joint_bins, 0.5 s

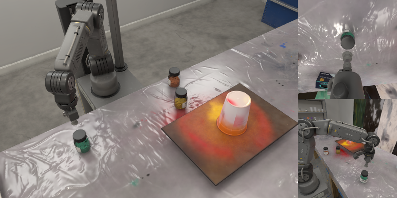R joints 12 13 -28 92 6 76 -41, 427 -261 1058, 0 0 -100, 0 100 0, 40. Torso joints 401. Base. Camera 1137 -348 1812, -62 35 -70, 53 85 -4

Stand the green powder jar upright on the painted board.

128 132 129 137 130 116 127 255 128 128 128 128
